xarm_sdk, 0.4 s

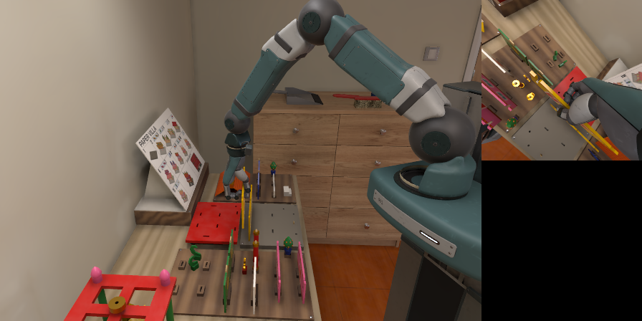R 313 -400 198, -57 20 -80, 75 -27 -60, 0, tips 18 57 116, 22 64 94, 5 67 99. Base. Camera 642 480 745, -30 -86 -42, -94 33 -1
arm.set_servo_cartesian([312.9, -399.9, 198.0, -143.0, 0.0, 70.4])
arm.set_gripper_position(0)
arm.move_thumb(18.3, 56.9, 116.3)
arm.move_index(22.5, 64.2, 93.9)
arm.move_middle(4.8, 66.9, 98.6)
base.move(0.0, 0.0, 0.0)

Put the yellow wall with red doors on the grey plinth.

arm.set_servo_cartesian([229.1, -440.6, 174.2, -142.9, 0.1, 70.5])
arm.move_thumb(19.4, 63.0, 112.4)
arm.move_index(22.2, 63.3, 94.5)
arm.move_middle(4.8, 65.8, 99.3)
